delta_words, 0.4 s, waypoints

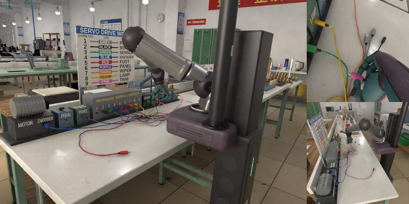R 36 327 1256, -35 94 -3, 82 32 46, 2, tips 17 34 106, 18 57 108, 7 45 63, -10 43 56, -22 42 51. Base. Camera 403, 1 25 97, 100 -4 0

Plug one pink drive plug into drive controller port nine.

R left 33 down 22 away 5 tipnear 1 ccw 15 tipleft 3 close 1t502516490i503485490m500500500r500500500l500500500 B500500500
